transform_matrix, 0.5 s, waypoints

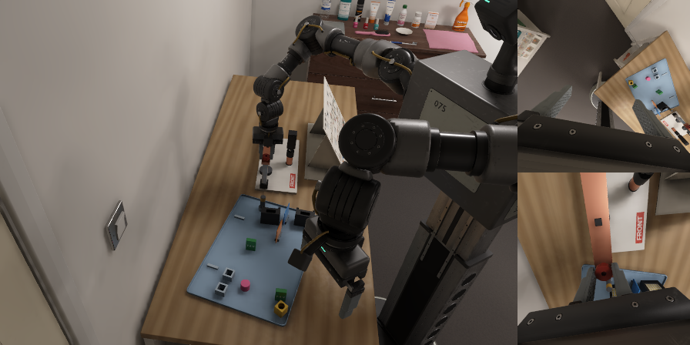R 291 -587 952, 0 0 -100, -90 44 0, 29. L 608 176 1339, 0 0 -100, 0 -100 0, 110. Base. Camera 929 482 1952, -37 -65 -66, -89 46 5
right matrix: -0.436 -0.900 0.003 0.291 -0.900 0.436 0.000 -0.587 -0.001 -0.002 -1.000 0.952; gripper: 0.029
left matrix: 1.000 0.000 0.000 0.608 0.000 -1.000 0.000 0.176 0.000 0.000 -1.000 1.339; gripper: 0.110
base: 0.000 0.000 0.000

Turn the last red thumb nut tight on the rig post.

right matrix: -0.999 0.050 0.002 0.291 0.050 0.999 0.005 -0.586 -0.001 0.005 -1.000 0.952; gripper: 0.017
left matrix: 1.000 -0.001 0.000 0.608 -0.001 -1.000 0.000 0.177 0.000 0.000 -1.000 1.339
